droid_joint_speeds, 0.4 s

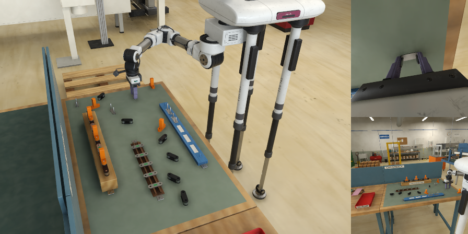R joints 73 95 -87 120 -84 90 46, 649 -90 879, 0 0 -100, 2 -100 0, 43. Torso joints 587. Base. Camera 990 1348 1738, -31 -76 -57, -93 37 1

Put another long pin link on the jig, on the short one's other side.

[-0.13, 0.10, 0.14, 0.12, 0.16, 0.05, 0.26, 0.73, 0.000, 0.000, 0.000, 0.000]
